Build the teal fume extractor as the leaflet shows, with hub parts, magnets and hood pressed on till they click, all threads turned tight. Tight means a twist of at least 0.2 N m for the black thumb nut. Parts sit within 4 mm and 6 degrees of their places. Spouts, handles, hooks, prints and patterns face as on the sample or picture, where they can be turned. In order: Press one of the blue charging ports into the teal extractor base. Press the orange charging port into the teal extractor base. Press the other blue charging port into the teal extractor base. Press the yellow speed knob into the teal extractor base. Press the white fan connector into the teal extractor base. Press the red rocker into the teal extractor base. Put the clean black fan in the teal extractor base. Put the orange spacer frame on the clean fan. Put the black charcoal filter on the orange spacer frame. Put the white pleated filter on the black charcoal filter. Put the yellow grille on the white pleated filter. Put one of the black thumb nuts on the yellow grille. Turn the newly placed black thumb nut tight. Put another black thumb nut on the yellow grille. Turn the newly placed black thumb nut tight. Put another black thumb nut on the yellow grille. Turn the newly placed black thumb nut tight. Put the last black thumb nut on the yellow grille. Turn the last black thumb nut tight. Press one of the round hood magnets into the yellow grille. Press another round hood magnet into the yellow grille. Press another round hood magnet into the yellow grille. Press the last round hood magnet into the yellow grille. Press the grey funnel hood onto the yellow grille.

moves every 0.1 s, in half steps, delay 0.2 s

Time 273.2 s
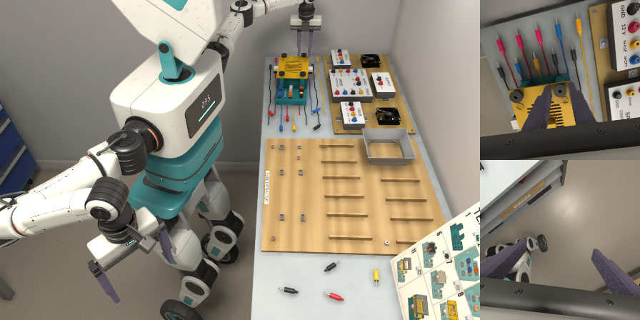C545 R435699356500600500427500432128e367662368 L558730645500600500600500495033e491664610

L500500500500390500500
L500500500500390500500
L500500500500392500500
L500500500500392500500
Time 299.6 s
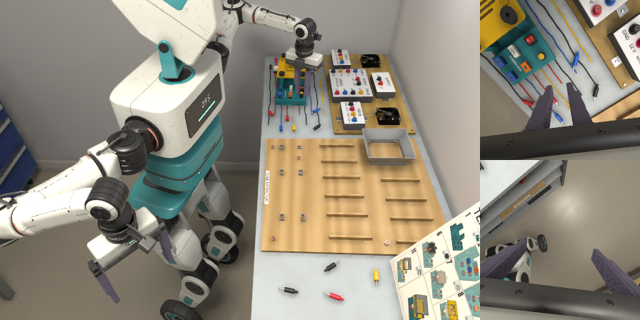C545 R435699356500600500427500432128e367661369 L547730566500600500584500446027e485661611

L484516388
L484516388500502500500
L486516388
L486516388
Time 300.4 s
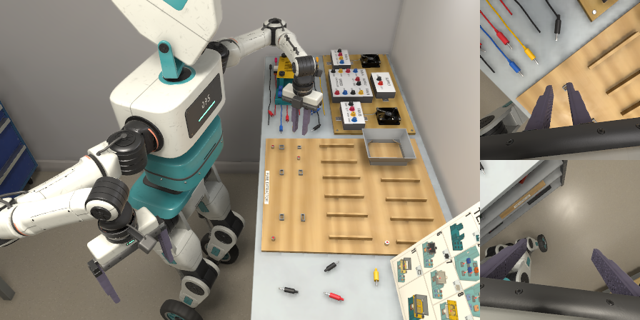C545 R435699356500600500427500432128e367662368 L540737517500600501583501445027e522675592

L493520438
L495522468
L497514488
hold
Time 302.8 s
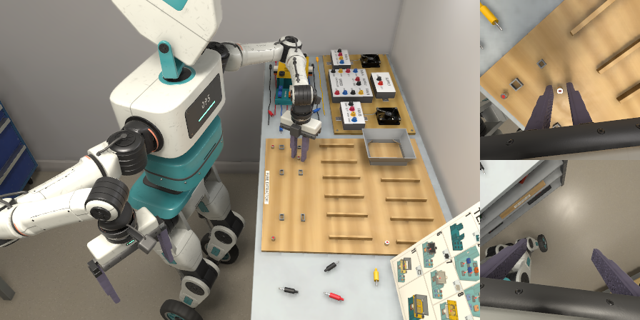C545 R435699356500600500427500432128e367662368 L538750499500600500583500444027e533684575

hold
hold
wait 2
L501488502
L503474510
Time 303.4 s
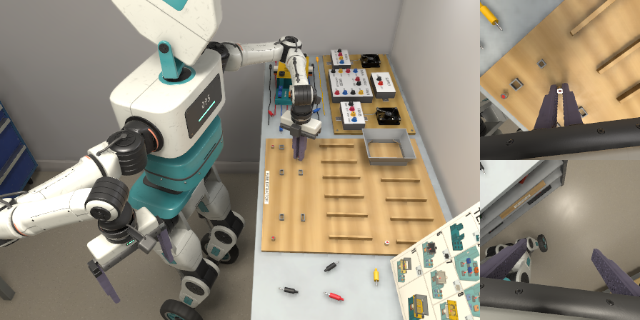C545 R435699356500600500427500432128e367662368 L538750499500600500583500444010e533684575

L506466536
L510464568501498502500
L513468592501496502500
L514474602500494500500
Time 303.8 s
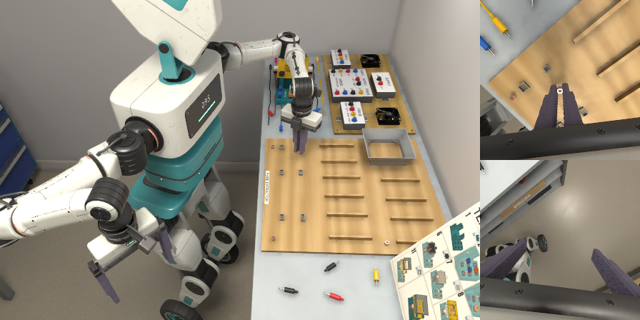C545 R435700356500600500427500432128e367662368 L539744505500600500583500444010e532682578

L515478606500494500500
L515478608502496499500
L517478607502496499500
L515478608502494501500
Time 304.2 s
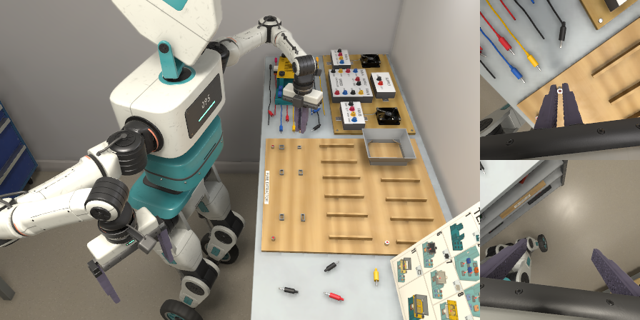C545 R435699356500600500427500432128e367662368 L542739527500600499585499448010e517674596

L515478606501494502500
L517478605500496500500
L517478607502496499500e430478525
L517478607502494499500e437486519
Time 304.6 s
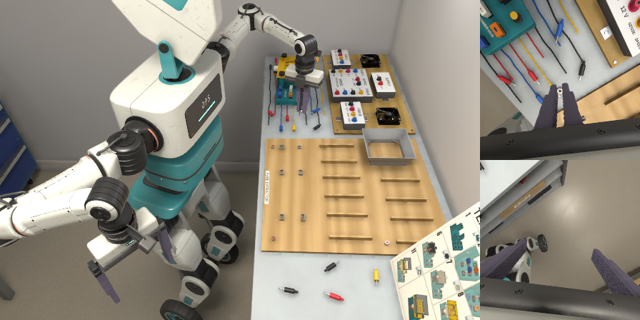C545 R435699356500600500427500432128e367662368 L545734551500600499587500451010e499666607

L515478606502494499500
L515478606502496499500
L517476605502496499500
L517478607500494500500
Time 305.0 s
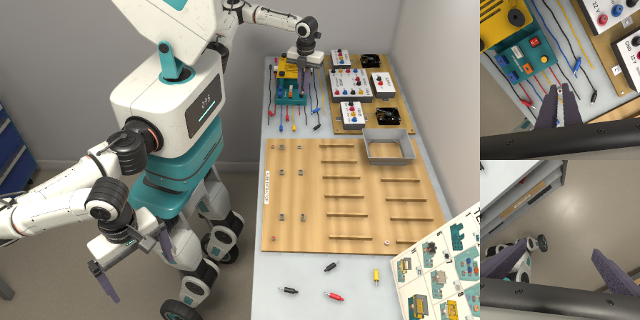C545 R435699356500600500427500432128e367662368 L549729574500600500589500454010e485662611

L517482607
L515484606502496499500e494504502
L515494600502494499500
L514506587
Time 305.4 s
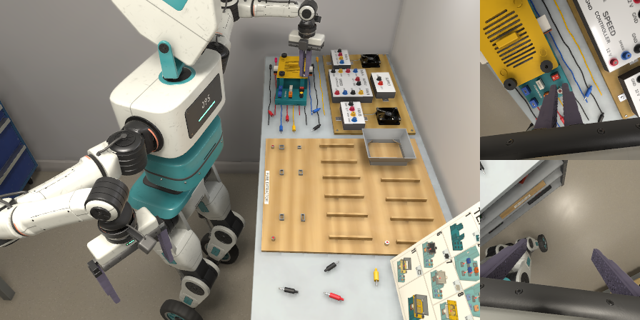C545 R435699356500600500427500432128e367662368 L552724598500600499590500457010e479659612

L510518558
L505522526504498499500
L502514506
L500504500
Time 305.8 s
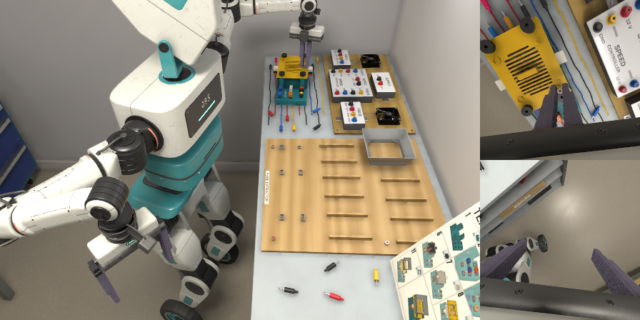C545 R435699356500600500427500432128e367661369 L555726613500600499591500460010e480660612

hold
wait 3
L501500498
hold
hold
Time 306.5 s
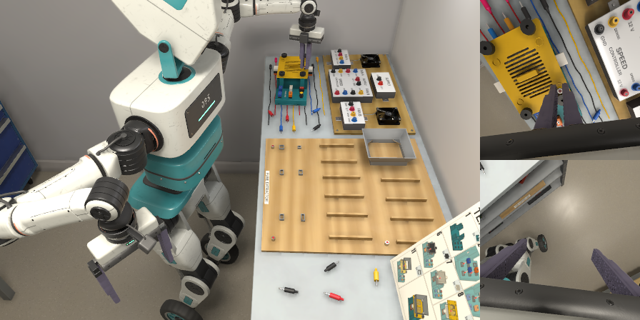C545 R435699356500600500427500432128e367661369 L555727614500600500592500460010e479660612

hold
L499510502
L497520503
L497524503
L498522501
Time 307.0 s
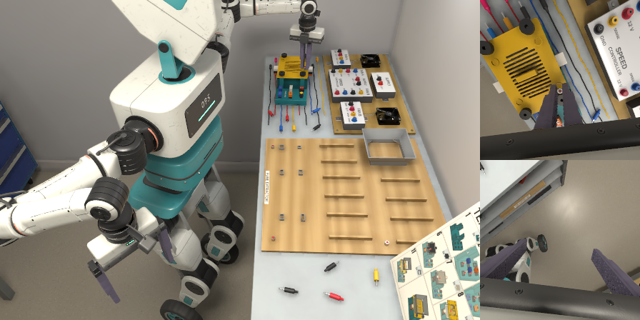C545 R435699356500600500427500432128e367661369 L555728614500600500592500460010e480660612

L500522500
L500522500
L498524501
hold
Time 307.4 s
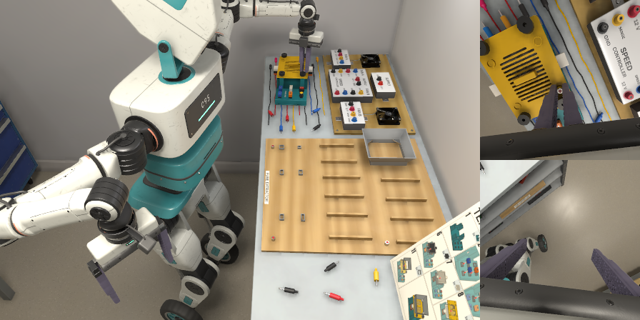C545 R435700356500600500427500432128e367661369 L555731614501600500592499460010e479660612

hold
L498516501
L498508501
L498502501
L498496501
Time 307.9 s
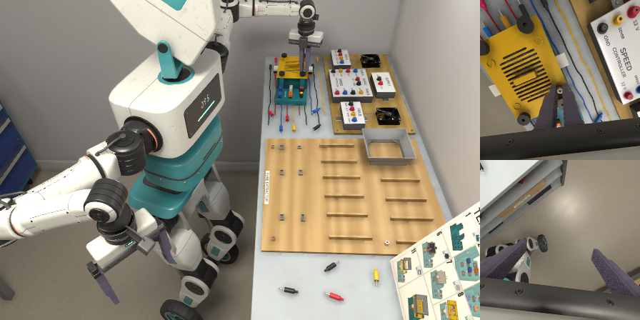C545 R435700356500600500427500432128e367661369 L555731614501600500592499460010e479660612

hold
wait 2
L498498501501500502512
L498500501
hold
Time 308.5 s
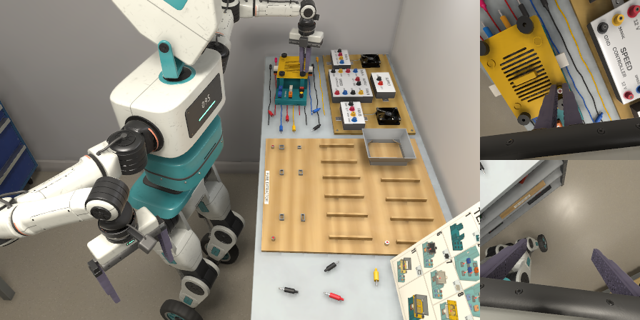C545 R435699356500600500427500432128e367661369 L555731614501600500592499460010e479660612

hold
hold
hold
hold
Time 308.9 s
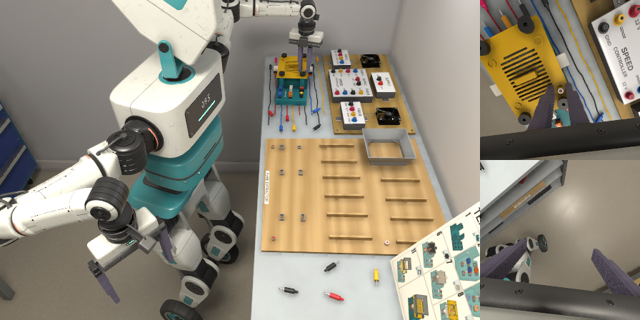C545 R435699356500600500427500432128e367661369 L554731614500600500592500460022e479660612

hold
L502488499
L498472494498502501500
L490462472498510501500
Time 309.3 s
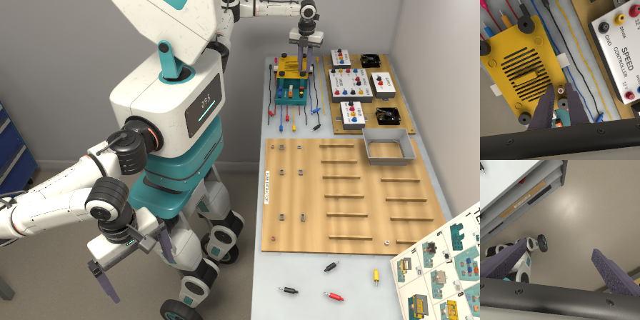C545 R435699356500600500427500432128e367661369 L554731614500600500592500460022e479660612

L479462446496520501505
L467482420497528503500
L461506403495534504500e486506502
L461518395493538504500
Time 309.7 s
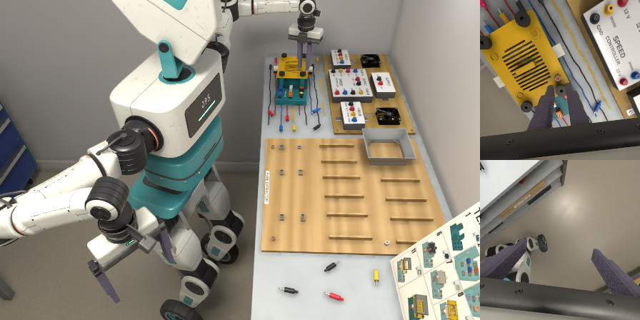C545 R435699356500600500427500432128e367661369 L552724608500600499588500453022e478659613

L461520395493538504500
L458520393495538505500
L456520394495538505500
L458518393493536506500
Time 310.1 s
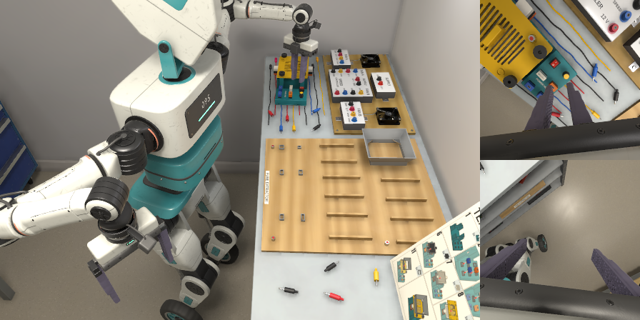C545 R435699356500600500427500432128e367661368 L544727586497600496572500431027e475660613

L459518395493536506500
L459518395496538507500
L459518395496538507500
L459518397496538507500
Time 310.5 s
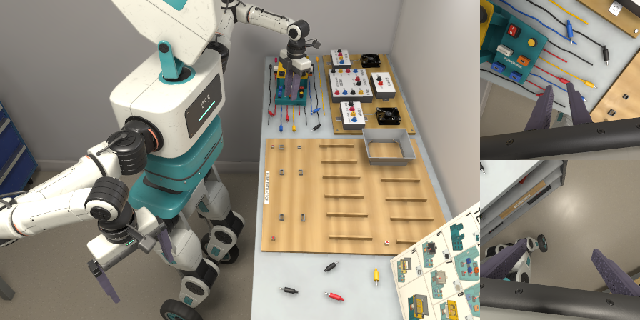C545 R435699356500600500427500432128e367661368 L534731563491599495550500413027e481660612

L459518397496536507500
L459518397498536507500
L459518397498536507500
L463518402497534505500e600540433
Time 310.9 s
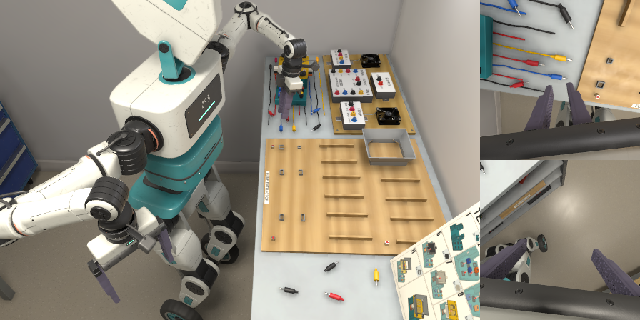C545 R435699356500600500427500432128e367661368 L525735540485599497523500403027e498666607

L466520416497530505500
L476522444499522504500
L488522472499510502500
L497514490498504501500
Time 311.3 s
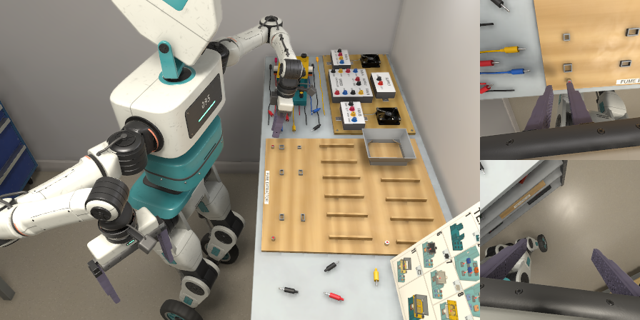C545 R435699356500600500427500432128e367662368 L517739519480598501498500400027e520675593

L499506498
hold
hold
hold
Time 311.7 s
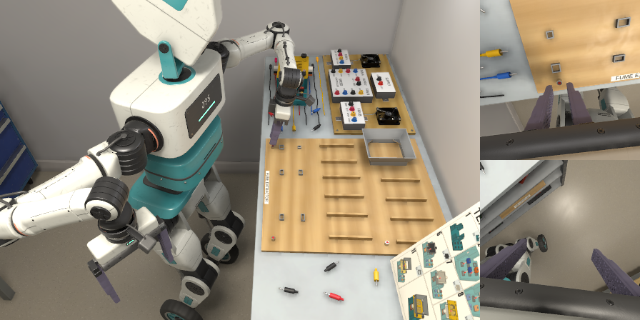C545 R435699356500600500427500432128e367662368 L515742515479598501492500400027e524677589

hold
L500508500
L500518500
L500526500
L500532500
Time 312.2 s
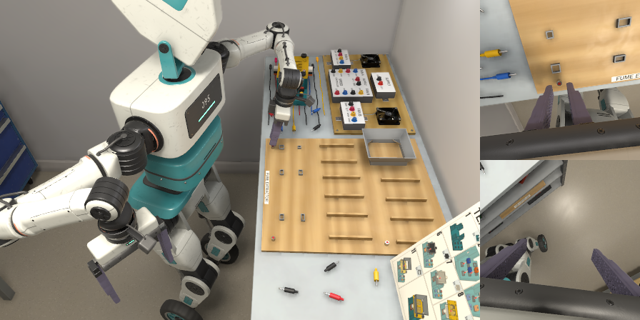C545 R435699356500600500427500432128e367662368 L515743516479598501492500400027e523677590

L499528502
L500518500
L500508500
L500502500
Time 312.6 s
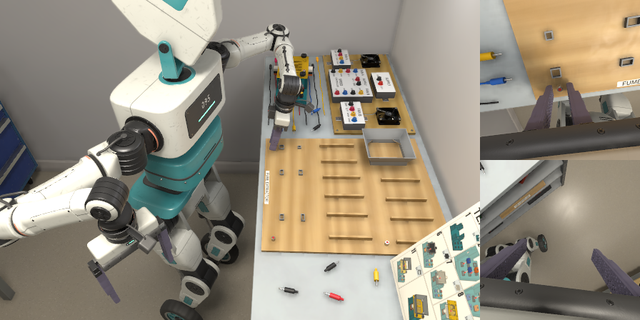C545 R435699356500600500427500432128e367662368 L515749516479598501492500400027e523679590

hold
L500500500500498500473
hold
L500500500500500500500
hold
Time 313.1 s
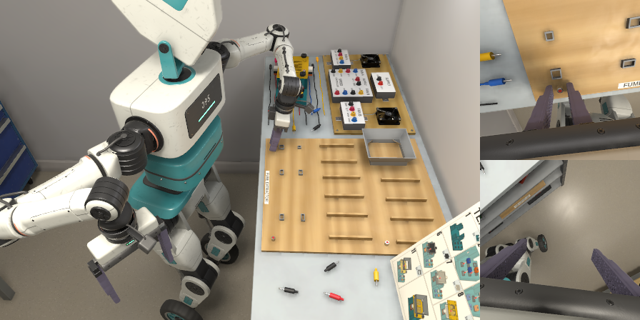C545 R435699356500600500427500432128e367662368 L515750516479598501493500400027e523680590

hold
hold
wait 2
L501488502
L501474510500498500500
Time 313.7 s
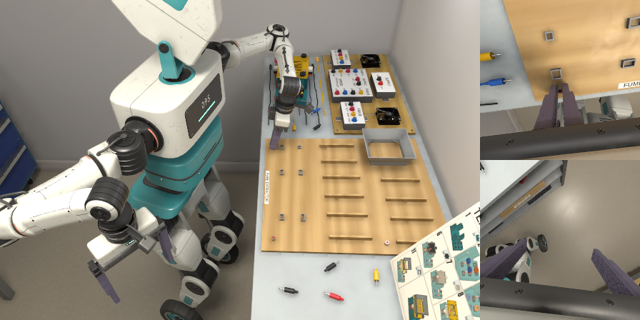C545 R435699356500600500427500432128e367662368 L515750516479598501493500400010e523680590

L506464536500490500500
L510462566500480500500
L512466590500474500500
L514474602501472502500
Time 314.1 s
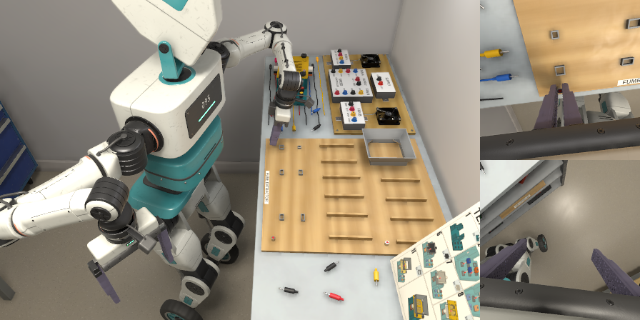C545 R435700356500600500427500432128e367662368 L516745519479598501496500400010e520677593

L514476604502472501500
L514476604502470499500
L515476606502470499500e392468530
L515476606501470502500e403476518
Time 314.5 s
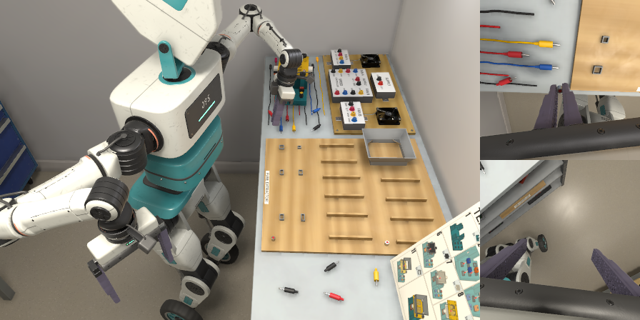C545 R435699356500600500427500432128e367662368 L519739540479598496517499401010e496665608

L515476606501472502500e416478511
L515476606502472499500
L517476605502470499500
L515476606502470501500
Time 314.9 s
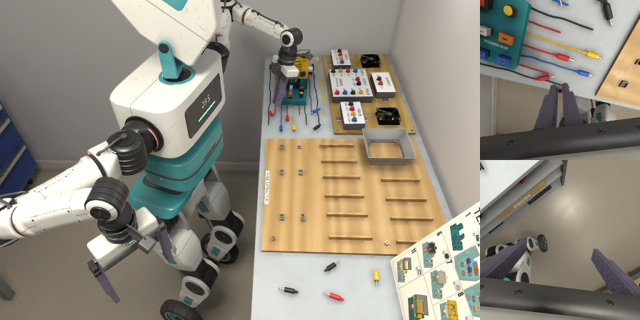C545 R435699356500600500427500432128e367662369 L522733563480598491539499408010e474659613

L517476605502470501500
L517476605502472499500
L517480605502472499500e487502499
L515484606502470499500
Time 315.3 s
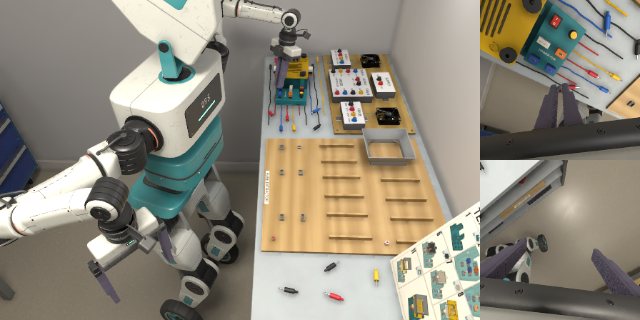C545 R435699356500600500427500432128e367661369 L525728586483598487559499419010e464655613

L517490605502470499500
L517496607502470501500
L520500609502470501500
L519502607504470499500
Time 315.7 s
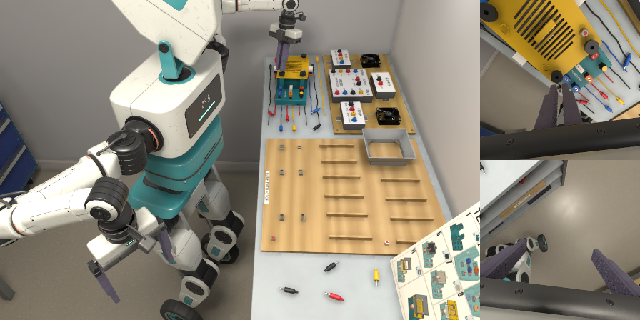C545 R435699356500600500427500432128e367662369 L529724610486598483575499434010e463655612

L517506601504472499500
L514510589502476499500
L510516559502484501500
L506518529502492501500
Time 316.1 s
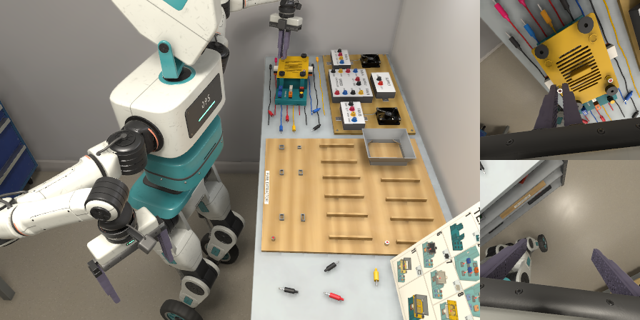C545 R435699356500600500427500432128e367662369 L532724633490598481588499453010e471657613

L505512511
L503504503502500499500
L502502499
hold
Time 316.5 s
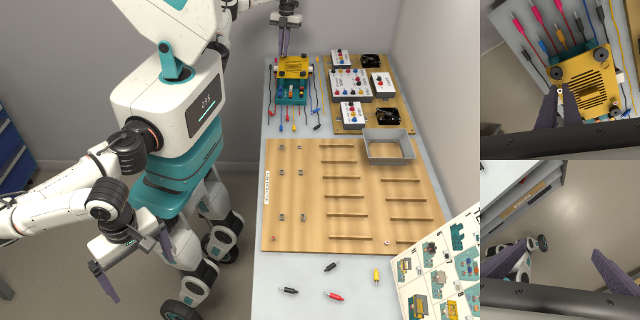C545 R435699356500600500427500432128e367662369 L534727641491598480592500460010e477659612

L500502500
L499510498
L501520498
L501524498
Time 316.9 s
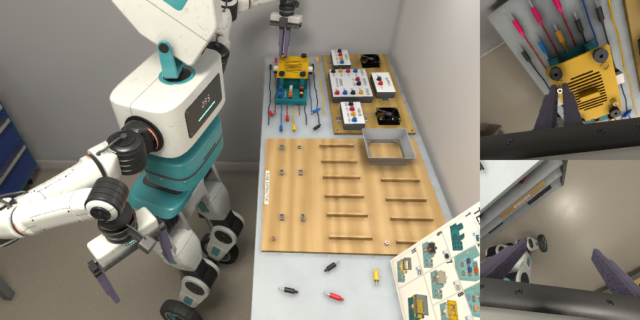C545 R435699356500600500427500432128e367662369 L534727641492598481592500460010e477659613

L500522500
L500522500
L500524500500500500500
hold
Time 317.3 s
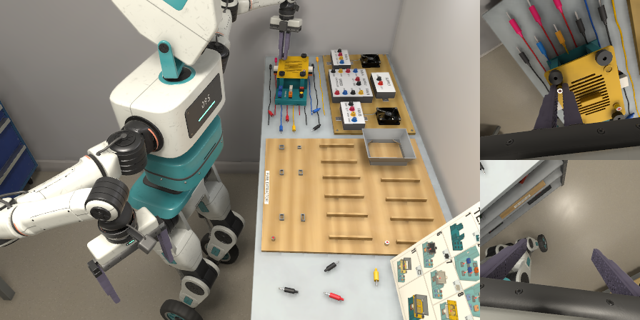C545 R435699356500600500427500432128e367661369 L534731641492598481592500460010e477659613

L500524500
hold
hold
L500516500
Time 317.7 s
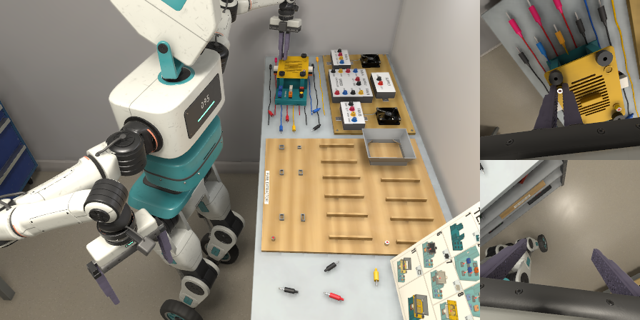C545 R435700356500600501427500432128e367661369 L534732641493598481592499461010e477660613

L500508500
L499502498
L499496498
hold
hold
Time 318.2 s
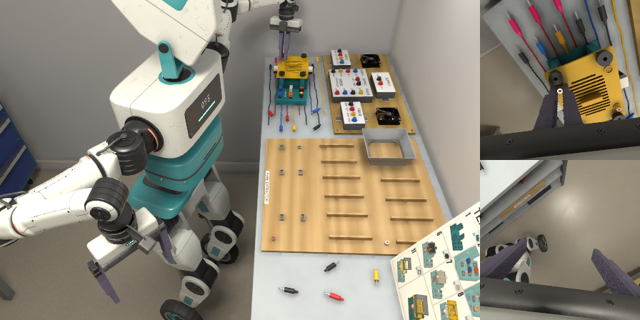C545 R435700356500600500427500432128e367662368 L534732641492598481592500460010e477659613

hold
L500498500500500500512
L500500500
hold
L500502500
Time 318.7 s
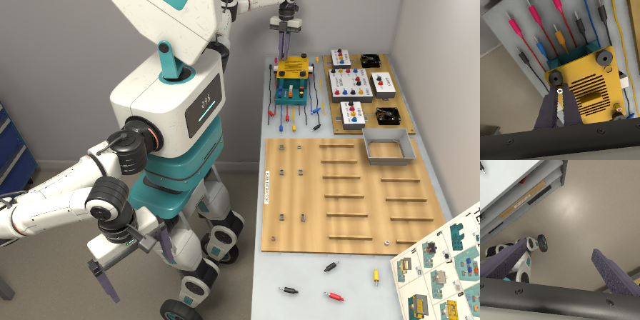C545 R435699356500600500427500432128e367662368 L534732641492598481592500460010e477659613

L500502500
hold
hold
hold
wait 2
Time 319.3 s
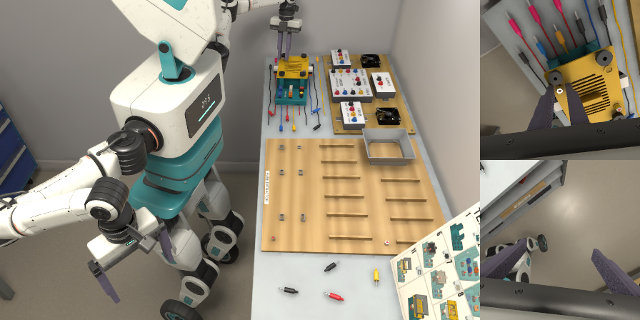C545 R435699356500600500427500432128e367662368 L534732641492598481592500460022e477659613

hold
L499500502
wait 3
L501488498
L500474492
L496466464
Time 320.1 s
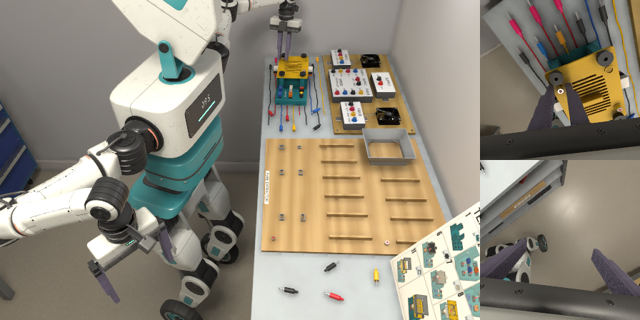C545 R435699356500600500427500432128e367662369 L534732641492598481592500460022e477659613

L496468433500498500505
L495478408
L494490394
L492498390498498501500
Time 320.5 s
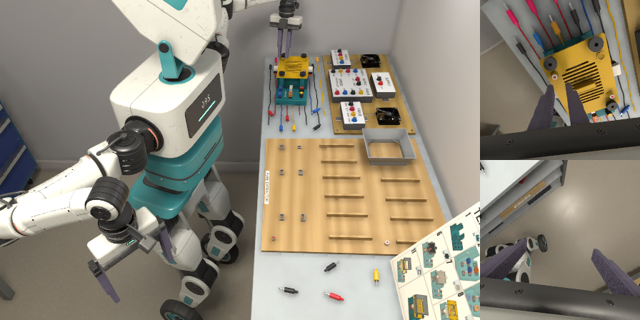C545 R435699356500600500427500432128e367661369 L533725634492598482592500461022e471657613

L494500388
L494504388498498501500
L494506388500496500500e487504499
L494508390
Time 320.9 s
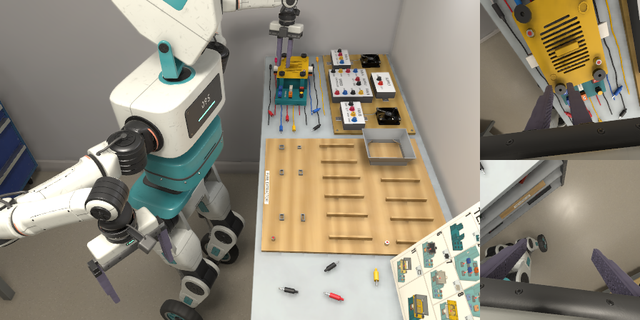C545 R435699356500600500427500432128e367662368 L532724610492598482592500461027e463654612

L494508390498496499500
L494510388498496499500
L494510388500496500500
L494510390500494500500
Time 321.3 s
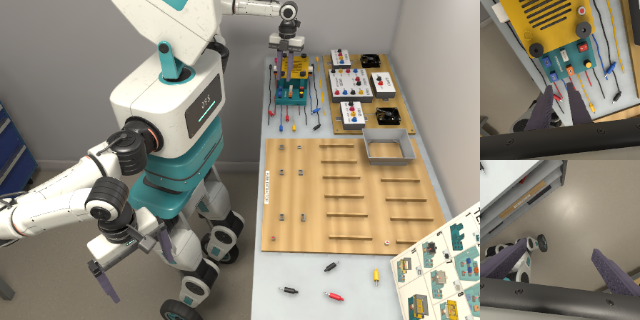C545 R435699356500600500427500432128e367662368 L530726586493598483593500464027e461654612

L494510390500494500500
L494508390500494500500
L494508390500494500500
L494510390502494499500
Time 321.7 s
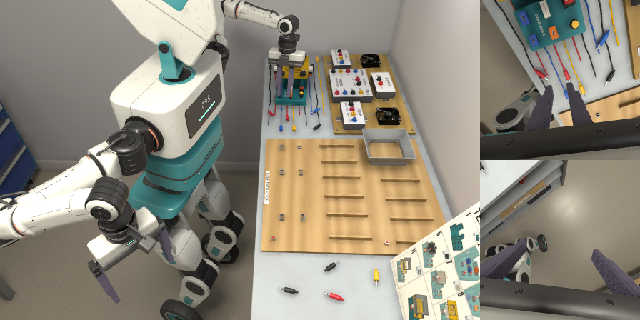C545 R435699356500600500427500432128e367662368 L529728562494599484595500467027e469655612

L495510391502492499500
L495508391501492498500
L495508391501492498500
L494510390502490499500
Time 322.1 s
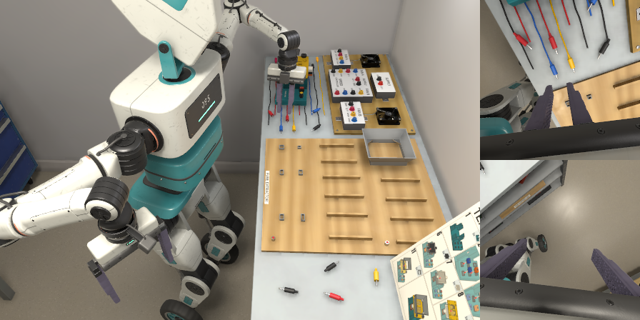C545 R435699356500600500427500432128e367662368 L528730538495599486596500472027e489661610

L494510390502490499500e625554418
L494508390502490499500e615546400
L495508391502490499500
L492510390502490501500
